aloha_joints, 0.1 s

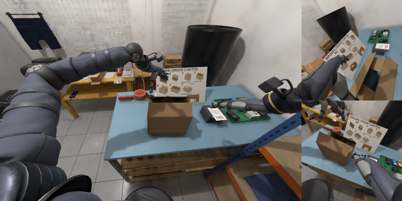R joints 68 59 -45 124 91 -90 49, 421 -180 1072, -32 22 -92, 91 32 -24, 27, tips 56 103 75, 26 138 103, 4 153 102, -17 145 97, -40 122 85. L joints 98 46 -86 100 86 -61 43, 579 113 1080, -10 -25 -96, -94 33 1, 96, tips 15 29 113, 21 -122 114, 4 -123 115, -12 -123 111, -29 -120 90. Torso joints 679. Base. Head 17 43. Camera 129 24 1396, 70 22 -68, 30 -96 0
[1.718, 0.802, -1.506, 1.746, 1.501, -1.064, 0.754, 1.00, 0.015, 0.029, 0.113, 0.021, -0.122, 0.114, 0.004, -0.123, 0.115, -0.012, -0.123, 0.111, -0.029, -0.120, 0.090, 1.191, 1.028, -0.779, 2.157, 1.583, -1.576, 0.857, 0.28, 0.056, 0.103, 0.075, 0.026, 0.138, 0.103, 0.004, 0.153, 0.102, -0.017, 0.145, 0.097, -0.040, 0.122, 0.085, 0.679, 0.000, 0.000, 0.000, 0.300, 0.749]

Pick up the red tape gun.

[1.673, 0.863, -1.503, 1.703, 1.465, -1.010, 0.649, 1.00, 0.015, 0.029, 0.114, 0.021, -0.122, 0.114, 0.004, -0.123, 0.115, -0.013, -0.123, 0.111, -0.029, -0.119, 0.090, 1.192, 1.027, -0.779, 2.157, 1.583, -1.577, 0.857, 0.29, 0.056, 0.103, 0.075, 0.027, 0.143, 0.097, 0.004, 0.153, 0.101, -0.017, 0.145, 0.097, -0.040, 0.122, 0.085, 0.679, 0.000, 0.000, 0.000, 0.298, 0.749]
